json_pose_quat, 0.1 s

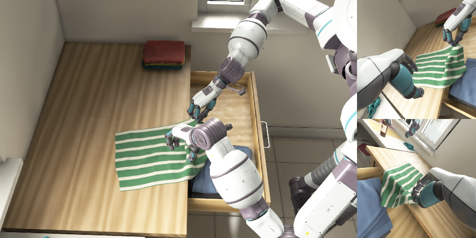R 571 -209 236, 14 5 -99, 89 43 14, 0, tips 24 55 151, 34 68 154, 6 65 152. L 649 57 344, 9 0 -100, -67 74 -6, 61, tips 21 -17 153, 30 -98 154, 5 -98 155. Base. Camera 682 1061 1618, -1 -67 -74, -100 1 1
{"right": {"position": [0.571, -0.209, 0.236], "rotation": [0.047, 0.531, 0.844, 0.056], "gripper": 0.000, "thumb": [0.024, 0.055, 0.151], "index": [0.034, 0.068, 0.154], "middle": [0.006, 0.065, 0.152]}, "left": {"position": [0.649, 0.057, 0.344], "rotation": [0.040, -0.362, 0.931, -0.017], "gripper": 0.061, "thumb": [0.021, -0.017, 0.153], "index": [0.030, -0.098, 0.154], "middle": [0.005, -0.098, 0.155]}, "base": [0.000, 0.000, 0.000]}

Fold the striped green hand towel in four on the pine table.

{"right": {"position": [0.557, -0.218, 0.204], "rotation": [0.050, 0.549, 0.832, 0.059], "thumb": [0.025, 0.079, 0.140], "index": [0.029, 0.048, 0.145], "middle": [0.007, 0.061, 0.149]}, "left": {"position": [0.649, 0.058, 0.344], "thumb": [0.022, -0.017, 0.153], "index": [0.029, -0.098, 0.154]}}
